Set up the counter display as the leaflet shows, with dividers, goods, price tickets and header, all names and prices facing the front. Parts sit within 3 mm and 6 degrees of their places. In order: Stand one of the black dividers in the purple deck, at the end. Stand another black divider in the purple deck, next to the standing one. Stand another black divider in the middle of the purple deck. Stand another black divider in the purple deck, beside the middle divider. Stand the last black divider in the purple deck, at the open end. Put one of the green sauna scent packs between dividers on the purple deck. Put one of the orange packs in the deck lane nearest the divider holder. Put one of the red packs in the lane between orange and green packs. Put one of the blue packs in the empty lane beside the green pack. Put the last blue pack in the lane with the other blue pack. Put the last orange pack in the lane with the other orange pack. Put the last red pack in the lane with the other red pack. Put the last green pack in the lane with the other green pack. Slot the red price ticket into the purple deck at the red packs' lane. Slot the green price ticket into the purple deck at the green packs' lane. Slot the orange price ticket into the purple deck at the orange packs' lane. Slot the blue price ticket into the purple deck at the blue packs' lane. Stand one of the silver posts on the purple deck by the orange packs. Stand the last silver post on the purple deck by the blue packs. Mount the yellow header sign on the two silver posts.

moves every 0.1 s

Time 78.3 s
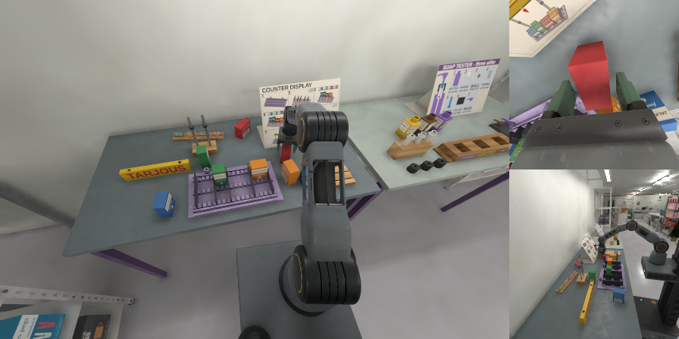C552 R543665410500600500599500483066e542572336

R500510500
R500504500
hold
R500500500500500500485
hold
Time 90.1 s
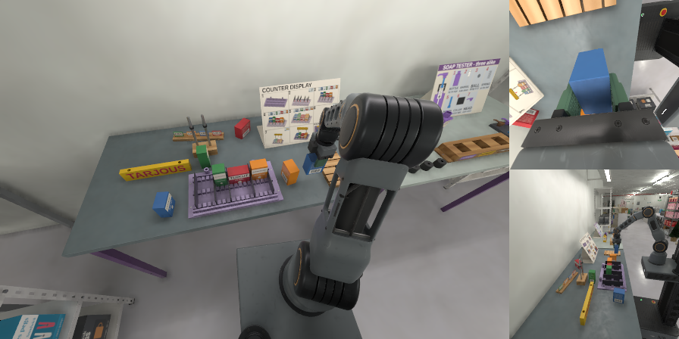C552 R567639374500600500521500402044e549544303

R499435500
R495439500500496500500
R487446499500490500500
R472461498500479500500
R458477497500468500500
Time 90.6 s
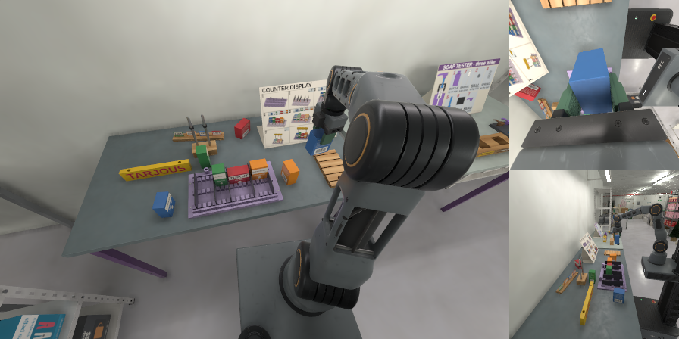C552 R561609373500600500536500407044e545539292

R448489497500459500500
R443493496500455501500
R441496495500454501500
R440496495500453501500
R440496496500453500500
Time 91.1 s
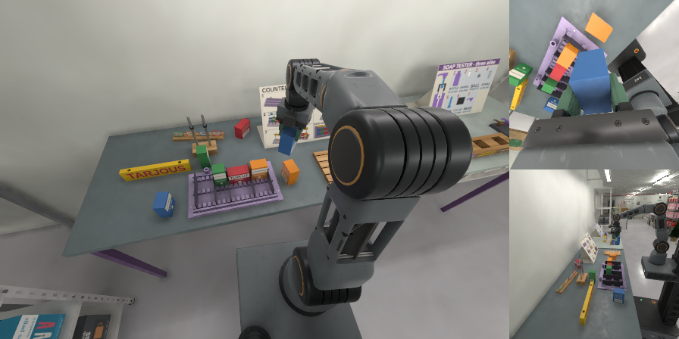C552 R531605371500600500592500460044e540538288

R440496496500453500500
R440496496500454501500
R441496496499454501500
R441496496499454501500
R440496496500453501500
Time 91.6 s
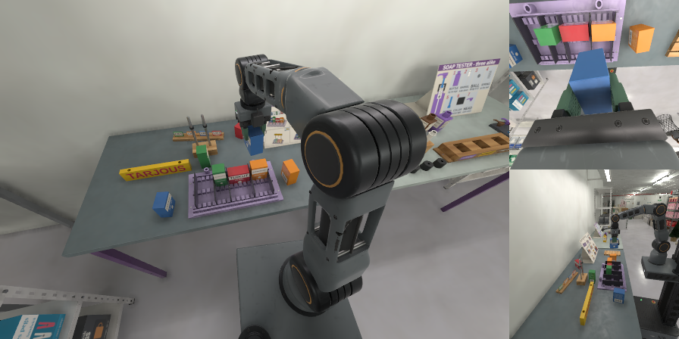C552 R500603369501600499591500542044e532540292

R440496496500453501500
R440496497500453500500
R441497497500454500500
R441497496500454501500
R443499496500456501500
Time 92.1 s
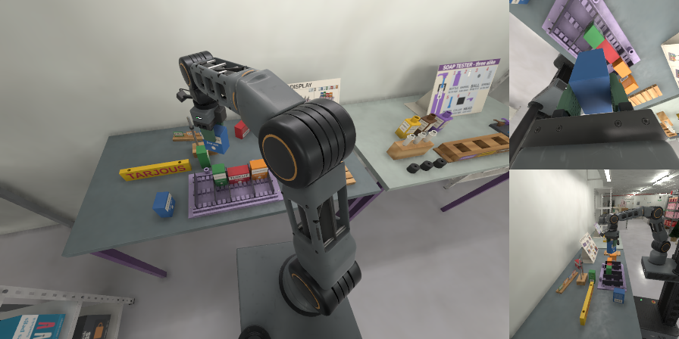C552 R472601367502600499536500593044e519545299

R448503497500459501500
R461517498500469501500
R474531499501480501500
R488541500501490500500
R496544500500497500500
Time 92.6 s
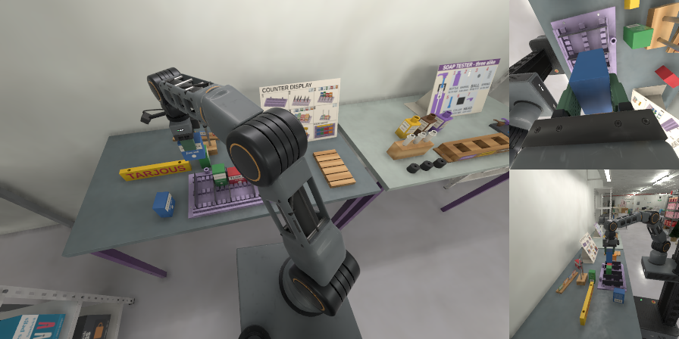C552 R450610366501600500479500598044e508552304

R500545500
R501545501
R501545501
R501544500
R501536500
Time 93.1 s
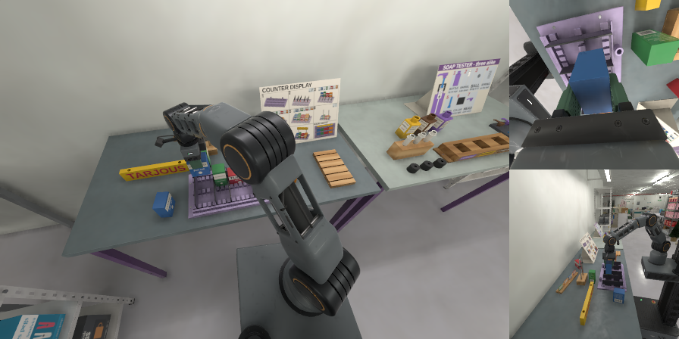C552 R450637366501600500479500598044e505557308

R500526500
R500514500
R500506500
R500502500
hold
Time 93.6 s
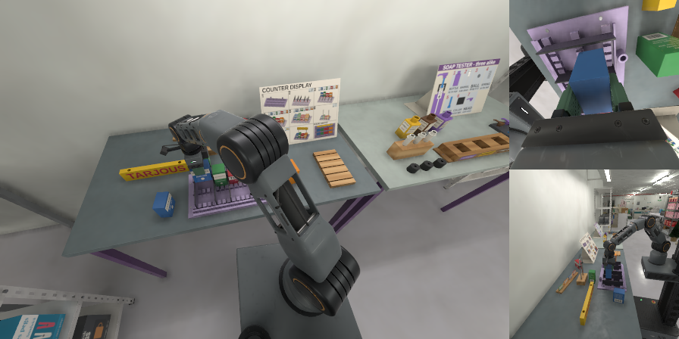C552 R450645366501600500479500598044e503559310

R501500500
hold
hold
hold
R499501500
R498504500
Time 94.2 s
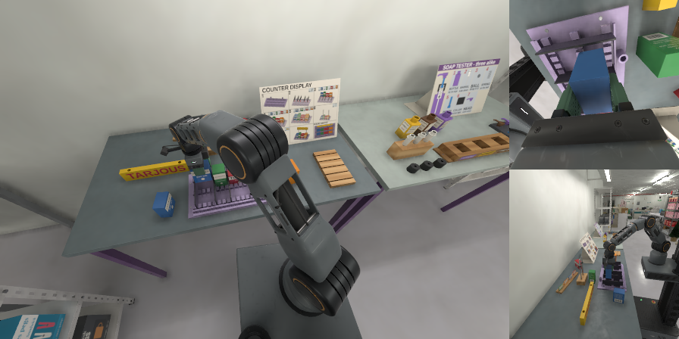C552 R450645366501600500479500598044e503559310

R498508500
R499512500
R500518500
R501522500
R501524500
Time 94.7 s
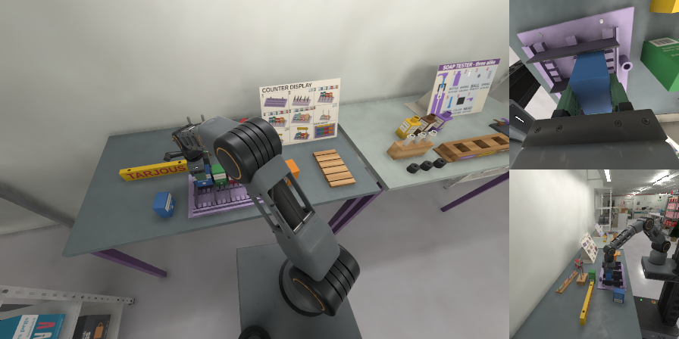C552 R450655366501600500479500598044e501562312

R500521500
R500515500
R500510500
R501506500
R500503500
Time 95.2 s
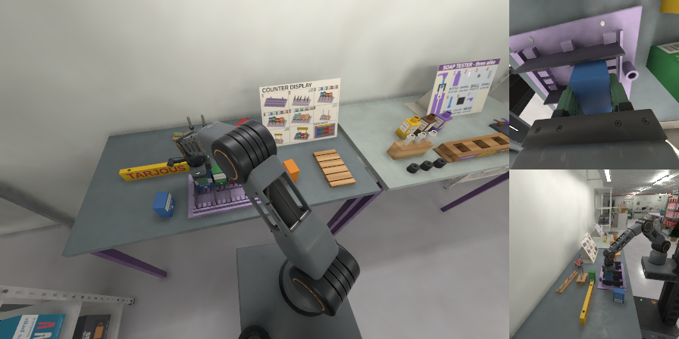C552 R450661366501600500479500598044e499565314

R500501500
hold
hold
R500499500
hold
hold
hold
R500500500500500500510
R500500500500500500507
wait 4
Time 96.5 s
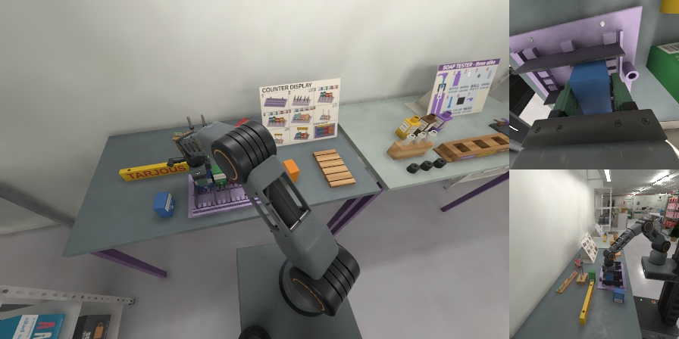C552 R450661366501600500479500598051e499565314

R500497500
R501491500
R501479500
R501463500
R498453498500497501514
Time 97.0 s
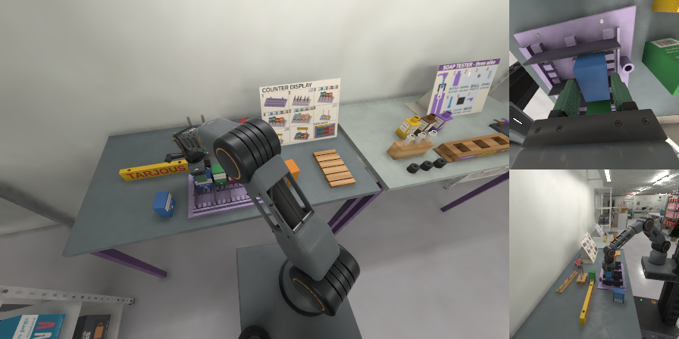C552 R450653366501600500479500598051e501562311

R492457493500491500500
R484470486500482500500
R474489479500470500500
R468504473500461500500
R463513470500456500500
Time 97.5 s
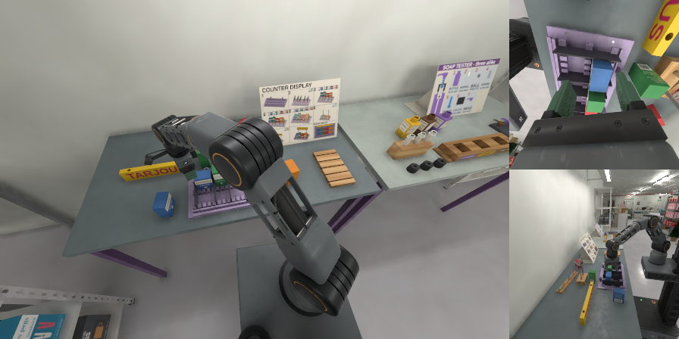C552 R440641358501600500441500581065e499559306

R461515468500454500500
R461516467499453500500
R462515469499454501500
R466514472500459501500
R474514478500468501500
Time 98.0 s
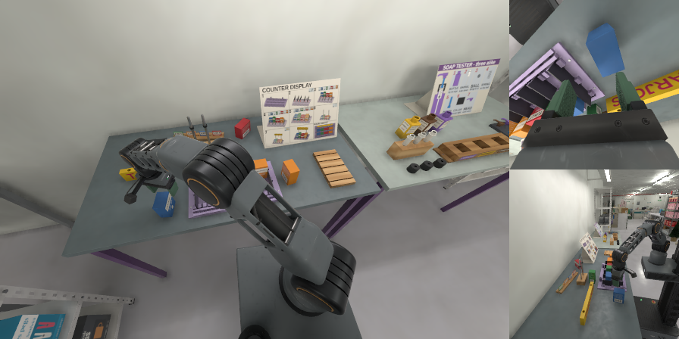C552 R422648343500600500402500519065e488566301

R483515486500479501500
R491515493500489500500
R497510498
R500504500
R501501500
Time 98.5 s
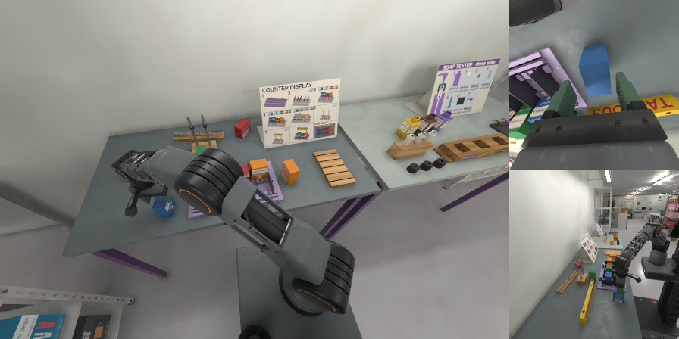C552 R415655337501600500400501492065e484571300

hold
R500500500
hold
hold
R498502502
R496505503500501500500
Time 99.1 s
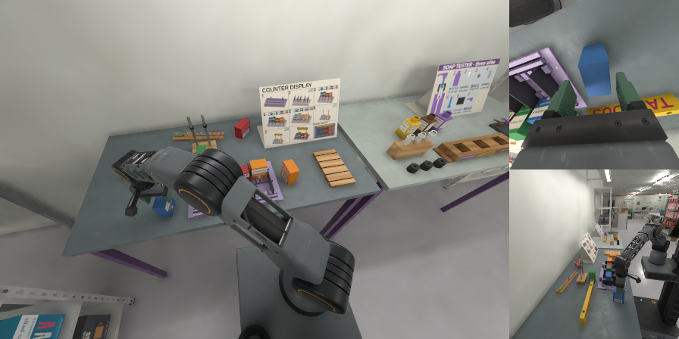C552 R414655338500600500400500492065e483571300

R496512503
R498516501500501501489
R500517500
R500515500
R500510500
